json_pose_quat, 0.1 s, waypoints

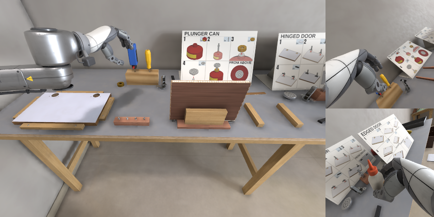R 664 -725 127, 70 43 -57, 45 -88 -12, 36, tips 14 24 134, 25 77 135, 7 78 135, -11 72 131. L 642 216 266, 61 -28 -74, -68 31 -67, 47, tips 13 -19 134, 25 -83 135, 6 -83 135, -11 -83 131. Base. Camera 138 10 454, 75 10 -65, 13 -99 0
{"right": {"position": [0.664, -0.725, 0.127], "rotation": [0.158, -0.868, -0.183, -0.434], "gripper": 0.036, "thumb": [0.014, 0.024, 0.134], "index": [0.025, 0.077, 0.135], "middle": [0.007, 0.078, 0.135], "ring": [-0.011, 0.072, 0.131]}, "left": {"position": [0.642, 0.216, 0.266], "rotation": [0.193, -0.503, 0.787, -0.301], "gripper": 0.047, "thumb": [0.013, -0.019, 0.134], "index": [0.025, -0.083, 0.135], "middle": [0.006, -0.083, 0.135], "ring": [-0.011, -0.083, 0.131]}, "base": [0.000, 0.000, 0.000]}

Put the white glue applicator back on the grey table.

{"right": {"position": [0.653, -0.764, 0.103], "rotation": [0.105, -0.886, -0.212, -0.398], "gripper": 0.022, "thumb": [0.018, 0.053, 0.125], "index": [0.023, 0.059, 0.131], "middle": [0.006, 0.066, 0.132]}, "left": {"rotation": [0.186, -0.507, 0.787, -0.299], "gripper": 0.048, "thumb": [0.014, -0.019, 0.134], "index": [0.025, -0.082, 0.135]}, "base": [0.000, 0.001, 0.000]}
